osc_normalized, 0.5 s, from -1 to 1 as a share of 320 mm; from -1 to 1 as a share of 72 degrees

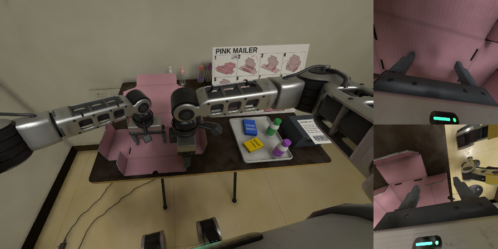R 353 -62 83, 0 0 -100, -99 12 0, 84. L 468 59 15, 0 0 -100, 12 99 0, 100. Base. Head -12 50. Camera 113 -16 512, 63 -13 -76, -21 -98 0

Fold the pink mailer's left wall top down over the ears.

[0.036, -0.005, -0.113, -0.003, -0.010, 0.000, -0.52, 0.000, 0.000, 0.000, 0.000, 0.000, 0.000, -0.82, 0.000, 0.000, 0.000, 0.000, 0.000]
